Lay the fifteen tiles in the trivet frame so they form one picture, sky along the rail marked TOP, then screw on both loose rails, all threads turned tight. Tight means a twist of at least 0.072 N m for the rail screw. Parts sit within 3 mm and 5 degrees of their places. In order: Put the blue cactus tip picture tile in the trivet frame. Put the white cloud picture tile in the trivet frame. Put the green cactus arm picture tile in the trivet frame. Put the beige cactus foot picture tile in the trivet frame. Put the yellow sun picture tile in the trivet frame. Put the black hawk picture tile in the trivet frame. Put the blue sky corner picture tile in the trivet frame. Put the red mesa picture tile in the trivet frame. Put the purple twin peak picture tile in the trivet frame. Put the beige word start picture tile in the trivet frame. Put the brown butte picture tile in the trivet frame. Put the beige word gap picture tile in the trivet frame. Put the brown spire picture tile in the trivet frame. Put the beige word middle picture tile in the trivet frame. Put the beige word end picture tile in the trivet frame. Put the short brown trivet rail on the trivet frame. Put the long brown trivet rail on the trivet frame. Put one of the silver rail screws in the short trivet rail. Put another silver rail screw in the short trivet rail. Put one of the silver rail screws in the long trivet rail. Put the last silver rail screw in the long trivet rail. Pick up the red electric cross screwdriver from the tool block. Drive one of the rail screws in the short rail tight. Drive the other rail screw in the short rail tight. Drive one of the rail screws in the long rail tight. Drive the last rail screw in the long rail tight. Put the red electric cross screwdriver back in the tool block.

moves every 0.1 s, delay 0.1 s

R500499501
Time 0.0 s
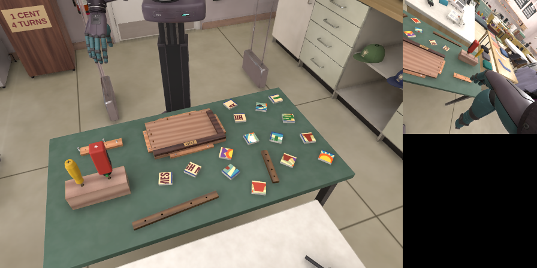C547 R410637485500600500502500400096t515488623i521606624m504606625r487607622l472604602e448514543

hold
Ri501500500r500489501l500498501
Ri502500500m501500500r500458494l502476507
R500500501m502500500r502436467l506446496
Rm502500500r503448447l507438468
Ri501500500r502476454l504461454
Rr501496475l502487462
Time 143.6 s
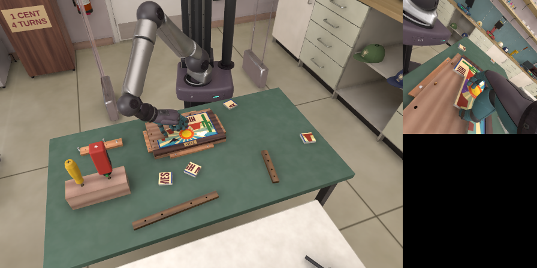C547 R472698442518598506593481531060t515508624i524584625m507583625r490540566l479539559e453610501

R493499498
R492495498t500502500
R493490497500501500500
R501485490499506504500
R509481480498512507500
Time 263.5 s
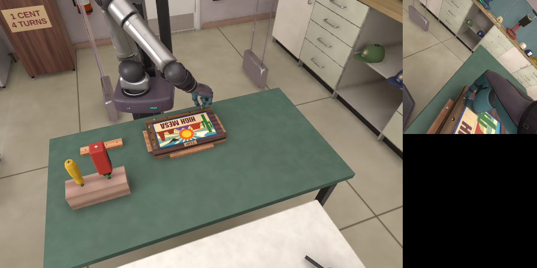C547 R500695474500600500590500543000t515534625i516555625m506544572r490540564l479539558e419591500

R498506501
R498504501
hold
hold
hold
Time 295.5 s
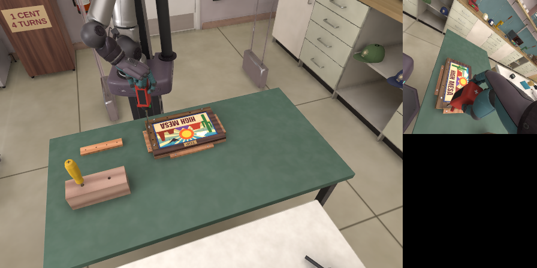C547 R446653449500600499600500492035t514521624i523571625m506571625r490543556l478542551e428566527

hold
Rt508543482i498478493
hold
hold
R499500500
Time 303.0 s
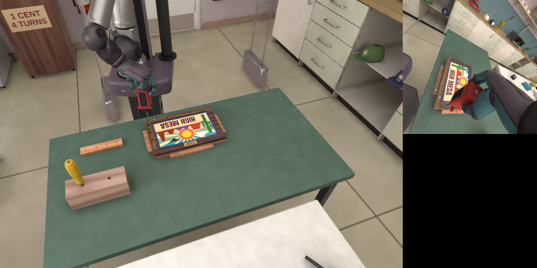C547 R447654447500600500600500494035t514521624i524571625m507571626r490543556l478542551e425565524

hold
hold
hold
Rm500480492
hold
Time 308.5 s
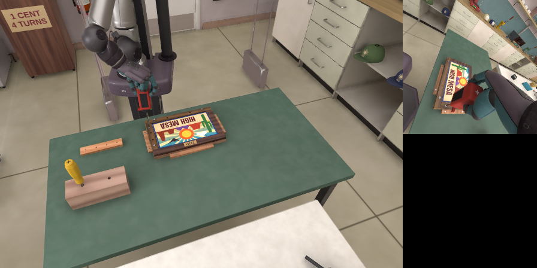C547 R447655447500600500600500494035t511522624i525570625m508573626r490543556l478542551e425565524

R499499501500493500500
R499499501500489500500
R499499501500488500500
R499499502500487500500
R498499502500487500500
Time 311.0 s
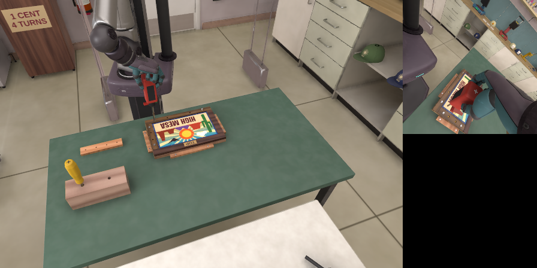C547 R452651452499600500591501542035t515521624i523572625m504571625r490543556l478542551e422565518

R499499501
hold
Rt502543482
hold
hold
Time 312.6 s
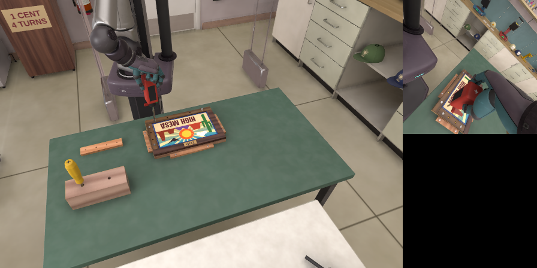C547 R452652453500600500591500542035t513521624i524571625m507572626r490543556l478542551e422565518

hold
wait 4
R497499509
R494500516t507543482
R493501522
R493502521
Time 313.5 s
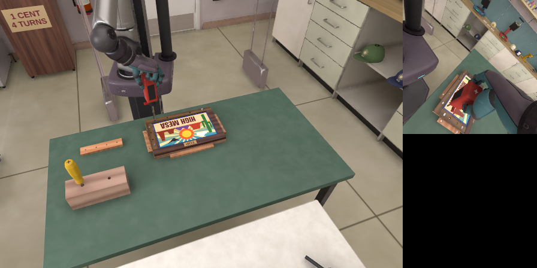C547 R451652456500600500591500542035t514521624i524571625m507572625r490543556l478542551e423565521

R495502515
R497502508
hold
R499502501
R500502501
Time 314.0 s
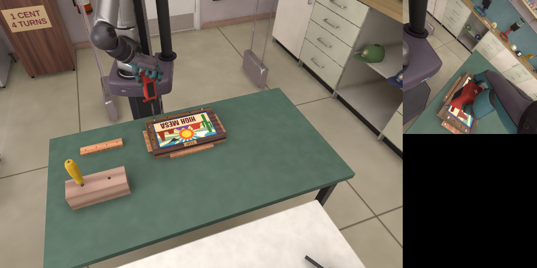C547 R450653459500600500591500542035t514521624i524571625m507572625r490543556l478542551e425565524

R500503501
hold
R499501500t507543482
hold
hold
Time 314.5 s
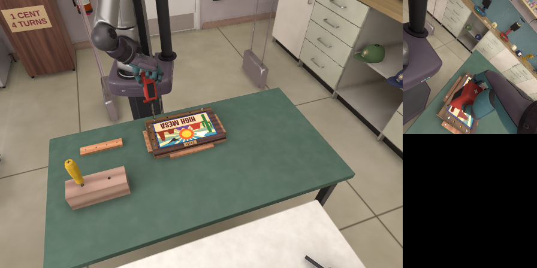C547 R451654459500600500591500542035t515521624i524571625m507572625r490543556l478542551e424565524

hold
R499502501
R499503501
hold
R499503500
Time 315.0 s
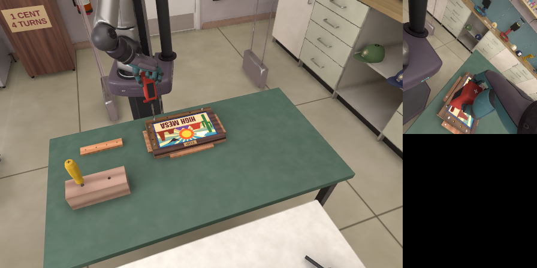C547 R451654460500600500591500542035t515521624i524571625m507572625r490543556l478542551e424565524

hold
R499503500
hold
R499504500
hold
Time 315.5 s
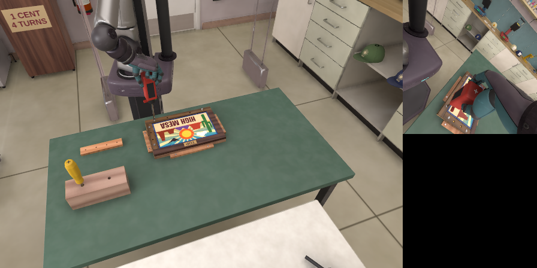C547 R451654459500600500591500542035t515521624i524571625m507572625r490543556l478542551e424565524

hold
R499503500
hold
hold
R499503501
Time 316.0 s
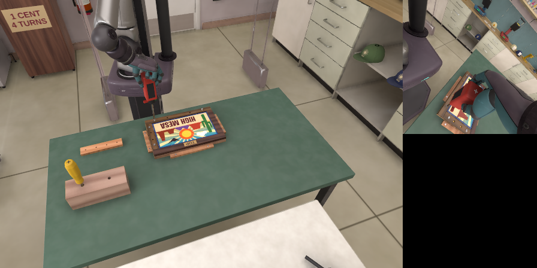C547 R451654459500600500591500542035t515521624i524571625m507572625r490543556l478542551e424565523

hold
R499503501500501500500
hold
R499504500
hold
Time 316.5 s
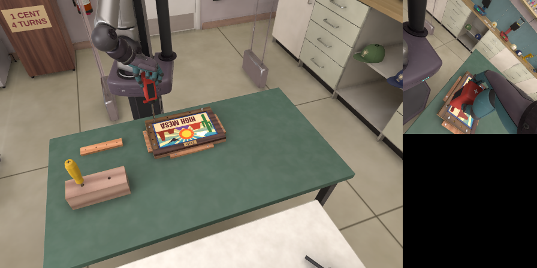C547 R451654459500600500591500541035t515521624i524571625m507572625r490543556l478542551e424565524

R499503500
hold
hold
hold
hold
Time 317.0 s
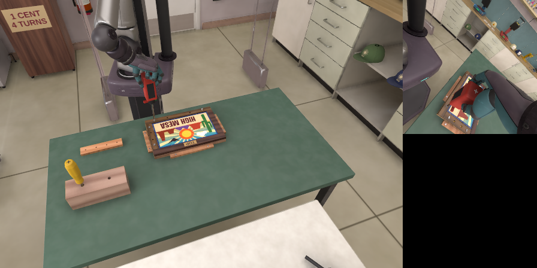C547 R451654459500600500591500541035t515521624i524571625m507572625r490543556l478542551e424565524

R499504501
hold
hold
R499503500
hold
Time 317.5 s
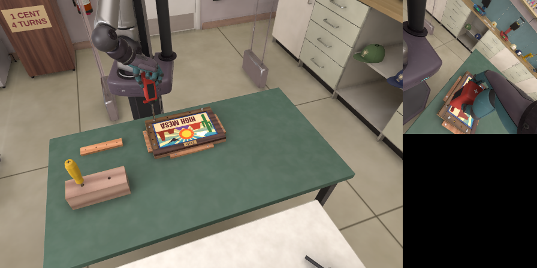C547 R451655460500600500591500541035t515521624i524571625m507572625r490543556l478542551e424565524

hold
R499503500
hold
R499504500
R499504501500501500500
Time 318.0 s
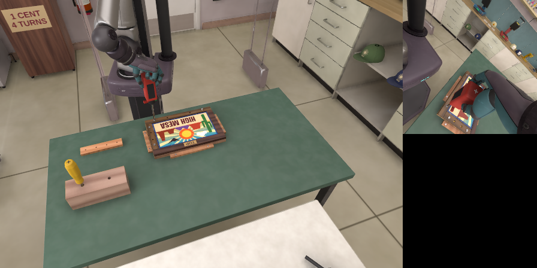C547 R451655459500600500591500541035t515521624i524571625m507572625r490543556l478542551e424565523

hold
hold
R499503500
hold
hold
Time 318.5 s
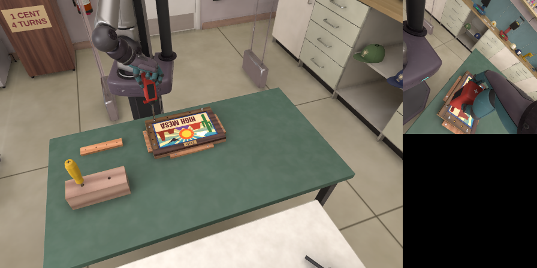C547 R451655460500600499591500541035t515521624i524571625m507572625r490543556l478542551e424565524

R498504500
hold
hold
R499503500
hold
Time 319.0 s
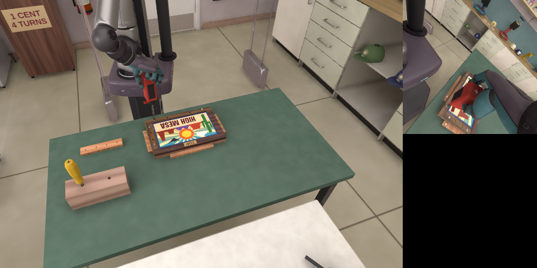C547 R451655459500600499591500541035t511522624i524571625m507573625r490543556l478542551e424565524

R499499500t515542483i497479494m498475490
hold
Rt521542483i497481494m497473489
Rt522542482m496473489
hold
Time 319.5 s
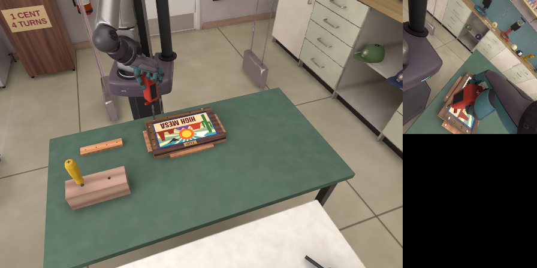C547 R451655460500600500591500542034t505523623i526569625m509574626r489543556l478542551e424565523

R498499500500499500500t523543481i496481494
R498499500500492500500m499476490
R498499501500484500500t514544481i496478493m500478491
R497500501500478500500
R497499501500476500500t504544481m500482492
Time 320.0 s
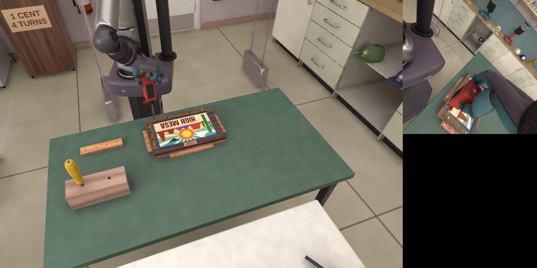C547 R451655459500600500585500553035t524521624i523572626m505569625r490543556l478542551e423565520

R497499501500474500500
R497498500500477500500t498544481m500484493
R498496500500484500500
R498495501t496543482
R499495501
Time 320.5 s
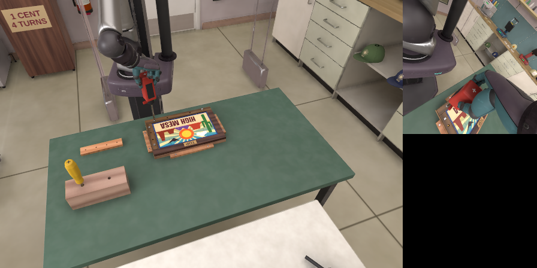C547 R450654459500600500568500574034t524521624i522572626m505568625r490543556l478542551e420565514

hold
Rt497543482
hold
Rt497543482i499477493
hold
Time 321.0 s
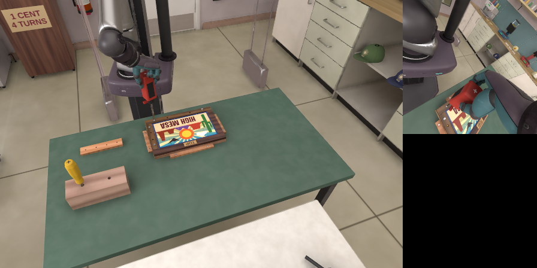C547 R450654459500600500567500574035t519521624i523572626m505570625r490543556l478542551e420565514

R499498501
R499495501t501542482m500480492
R502491501
R510488502500502500500
R523487505500506500500
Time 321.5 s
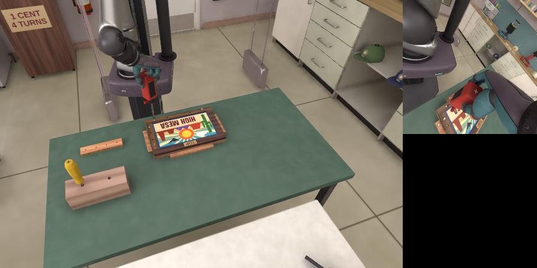C547 R451652459500600500567500574035t514521624i524572626m506572626r490543556l478542551e421565515

R541490508500511500500
R557493510499515499500
R569495513499518499500
R575496514500520499500i498478493m499478491
R577496514500521499500
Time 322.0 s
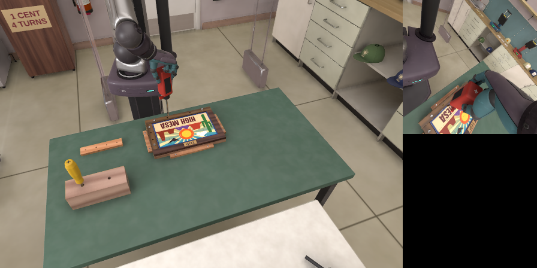C547 R471650463500600499580501561035t514521624i524572626m506572626r490543556l478542551e422565519

R573498514500520499500
R562500512500517499500
R547503509500513499500
R529504506
R514505503
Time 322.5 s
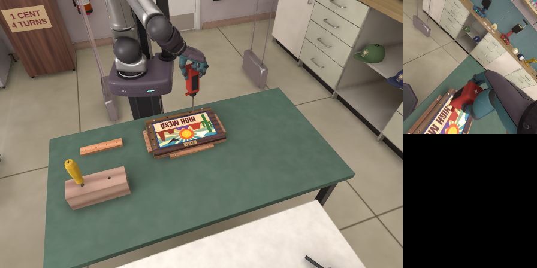C547 R494650466499600500590501543035t514521624i524571626m505572626r490543556l478542551e421565516

hold
hold
hold
hold
hold
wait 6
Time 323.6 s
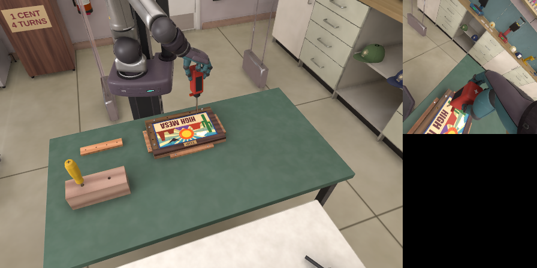C547 R495652467500600500591500542035t514521624i524571626m505572626r490543556l478542551e421565515

hold
R505499512
R511499522
R514500529
R514501529
R509501521
R505502512
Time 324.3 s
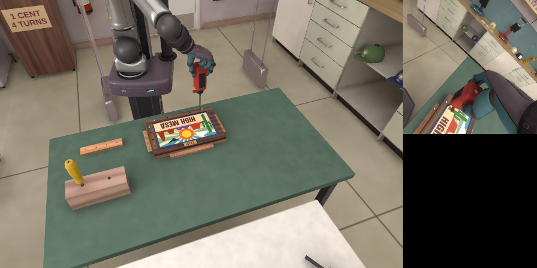C547 R500652474500600500591500542035t514521624i524571626m505572626r490543556l478542551e421565519

hold
R500502501t506542483i497477493
R500502500
R500503500
hold
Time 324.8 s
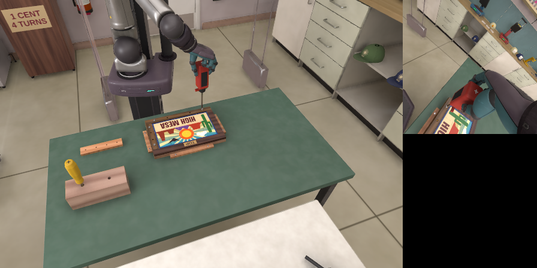C547 R501653476500600500591500542035t515521624i523572626m505571626r490543556l478542551e421565519

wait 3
R499501500
R499502500
R499503500
Rt504542483
R498503501
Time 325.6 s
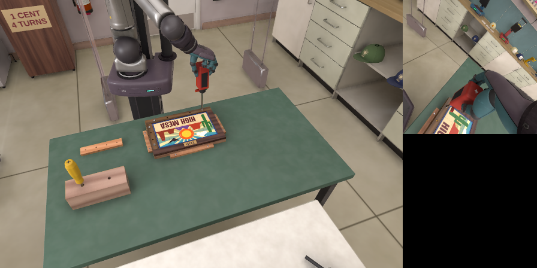C547 R501654476500600499591500542035t515521624i523572626m505571625r490543556l478542551e421565518

hold
R498504501
hold
R498503500
R498503500500501500500
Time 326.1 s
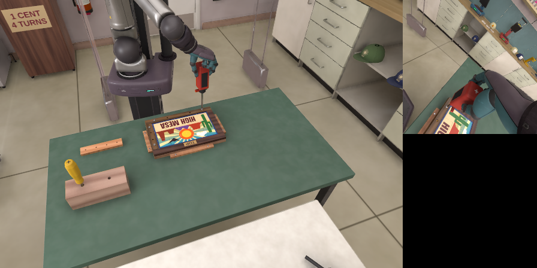C547 R501654476500600499591500542035t514521624i523572626m505571625r490543556l478542551e421565518

hold
hold
R499503500
hold
hold
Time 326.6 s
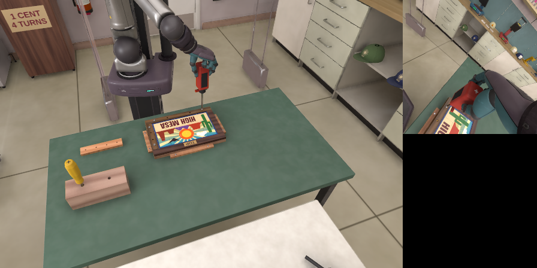C547 R501654476500600499591500541035t514521624i523572626m505571625r490543556l478542551e421565518

R498504500
hold
R498503500
hold
hold
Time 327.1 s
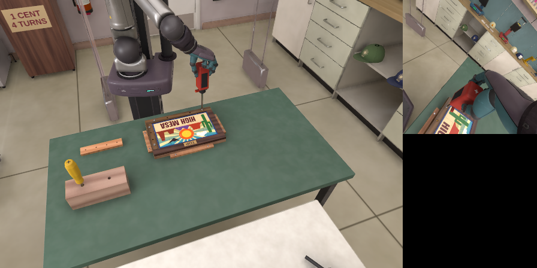C547 R501654476500600499591500541035t514521624i523572626m505571625r490543556l478542551e421565518

Rt503542483m501478491
R498504501
hold
hold
R499503500
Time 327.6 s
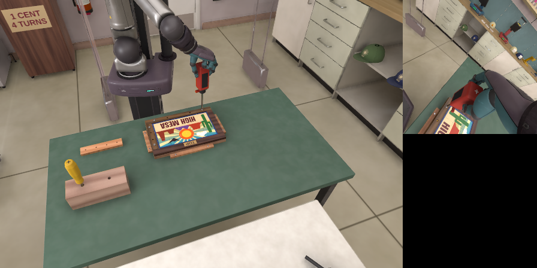C547 R501655476500600499591500541035t512521624i524571626m507572626r490543556l478542551e421565518

R499503500
Rt507542483
hold
R498503500500501500500
R498504500
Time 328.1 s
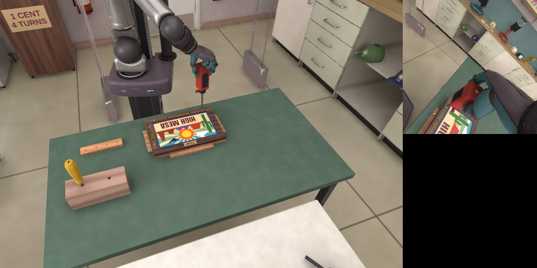C547 R501655476500600499591500541035t512521624i524571626m507572626r490543556l478542551e421565518

Rt508542483
hold
hold
hold
hold
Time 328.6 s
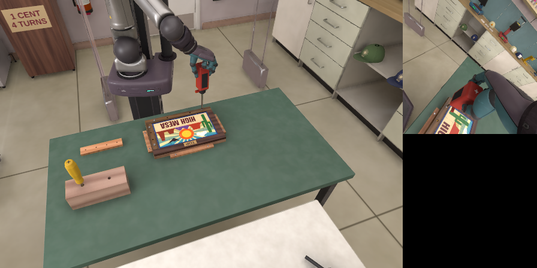C547 R501655476500600499592500540035t513521624i524571626m507572625r490543556l478542551e421565518

hold
hold
hold
Rt508542483
hold
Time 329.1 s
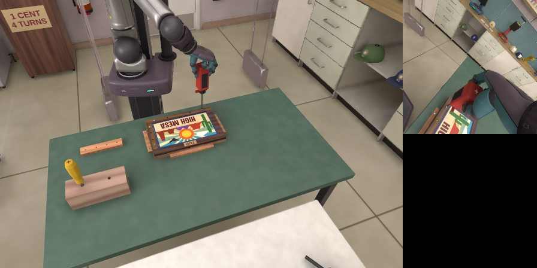C547 R501655476500600499592500540035t514521624i524571626m507572625r490543556l478542551e421565518

hold
R498504501
hold
hold
R499498500t513542483m498476490
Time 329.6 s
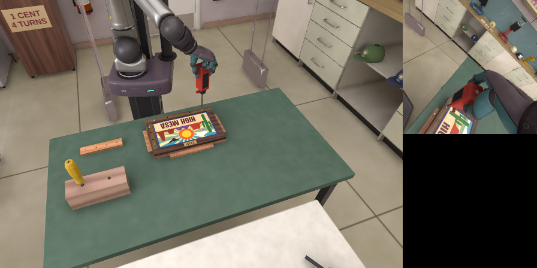C547 R501655476500600499591500541034t506523623i525570625m508574626r490543556l478542551e421565518

R498498499t518541483m497474489
Rt521542483i496480493
hold
hold
R498499500499494500500
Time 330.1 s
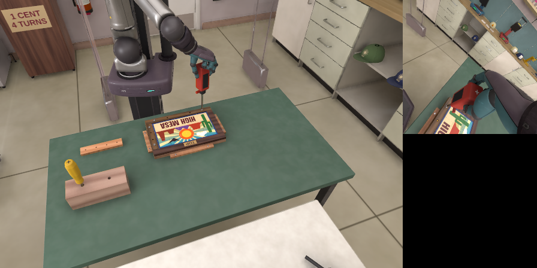C547 R501655476500600499591500541035t509522624i524570625m507573626r490543556l478542551e421565518

R498499501500487500500t517543482m498475490
R498499501500484500500
R498498501500485499500
R498497501500490499500m499477491
R498495501
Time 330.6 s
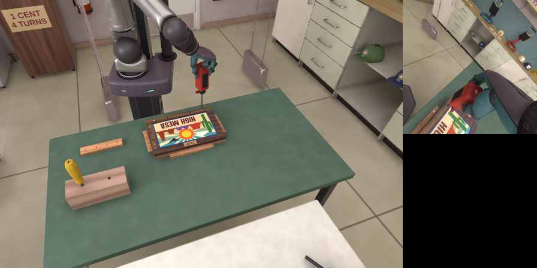C547 R501655476500600499582500557035t516521624i523571625m505571625r490543556l478542551e421565511

hold
hold
R499495501500501500500m501479491
hold
R499496501
Rt508544482
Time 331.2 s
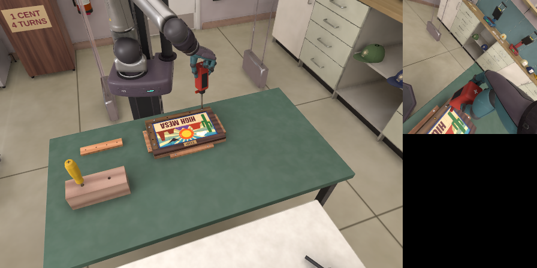C547 R501654476500600499581500559035t517520624i523571625m506571626r490543556l478542551e421565511

R499496501500500500500
R498496501500494500500
R498496501500487500500
R498497501500487500500
Rt502544482m499481492
hold
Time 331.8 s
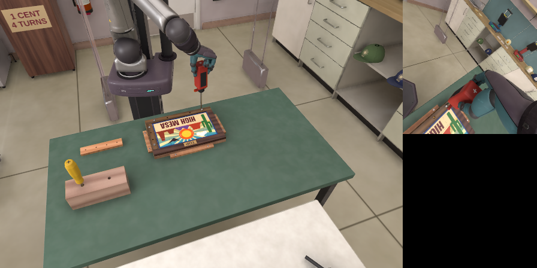C547 R500654476500600499574500567034t525521624i522572625m505568625r490543556l478542551e421566507

R498499501t496543482i499476492m500483492
hold
hold
Rt498543482
hold
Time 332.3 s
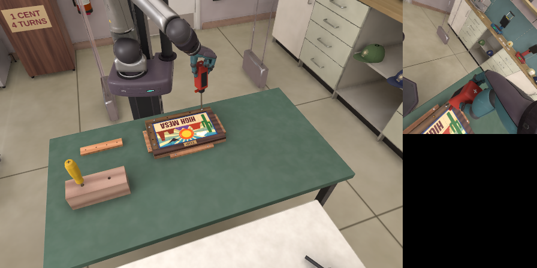C547 R500654476500600499573500568035t520521624i523572625m506570625r490543556l478542551e421566506

R499497501
R499494501t500542483i498477493m499480492
R497488499500501500500
R494481495500503500500
R487479485500509500500
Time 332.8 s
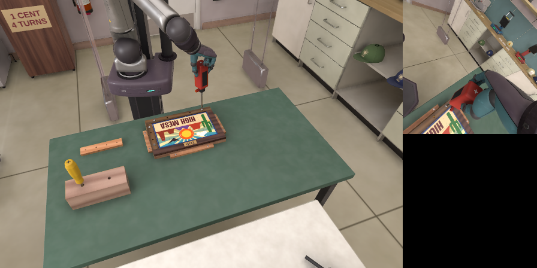C547 R500652476500600499574500568035t516521624i523572625m505571625r490543556l478542551e421565508

R476481472500517500500
R467486460501524500500
R461489453501528500500t501542482m501479491
R459490449501529499500
R458490448501530500500
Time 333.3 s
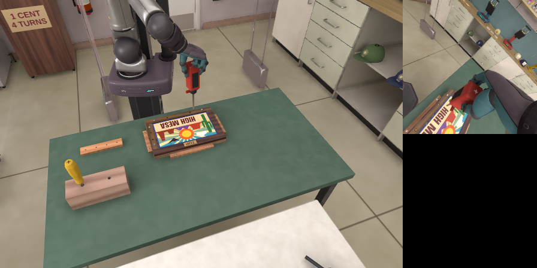C547 R489646462500600500590500545035t514521624i524571625m507572625r490543556l478542551e421565516

R457491448501530500500
R457491448501531500500
R457491448500531500500t507542483m498477491
R457491449500531500500
R457490449500530500500
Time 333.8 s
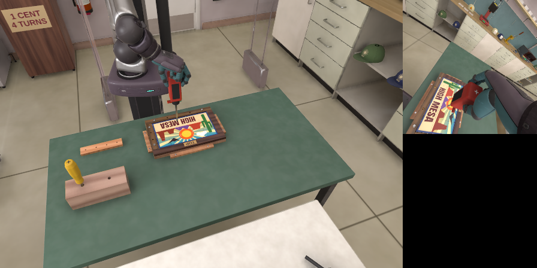C547 R473643442501600501600499506035t511521624i524570625m507572626r490543556l478542551e421565516

R457490448501530499500t508543482
R457490448501530499500
R457491448501531499500
R457491449500531500500
R457491449500531500500t508543482
